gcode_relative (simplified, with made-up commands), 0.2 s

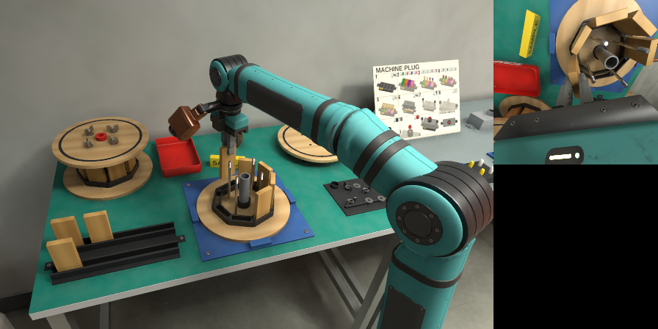R 695 -4 176, 0 1 -100, -100 -3 0, 13. Camera 38 474 728, 61 -51 -60, -61 -79 5

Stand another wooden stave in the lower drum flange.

G91 G1 X0.2 Y0.2 Z-15.3 A0.0 B0.0 C0.0 S0.0
